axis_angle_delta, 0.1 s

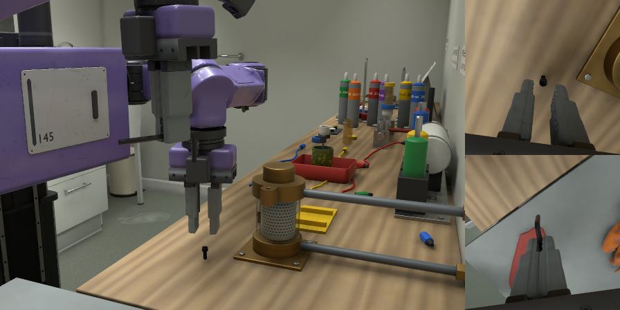R 538 -222 239, 1 2 -100, 96 -29 1, 4. L 459 -44 59, 0 0 -100, 93 36 0, 22. Base. Camera 833 -613 323, -48 85 -22, 87 50 0

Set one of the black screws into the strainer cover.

right position: 0.0 0.0 0.0; gripper: 0.0
left position: 0.4 -0.5 -2.6; rotation: -0.77 -0.60 0.21 0.1
base: 0.0 0.0 0.0
